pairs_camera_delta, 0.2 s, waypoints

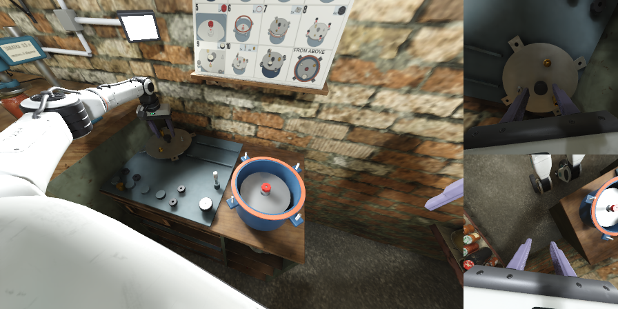R 412 113 283, 0 69 72, -57 -59 57, 50. L -332 -100 778, -1 59 81, -99 8 -8, 62. Base. Head 25 46. Camera 569, 0 -69 -72

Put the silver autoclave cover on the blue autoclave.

R: position x=+0 y=+0 z=+1 | L: position x=+0 y=+11 z=+11 | base forward=+0 left=+0 turn_left=+0.0
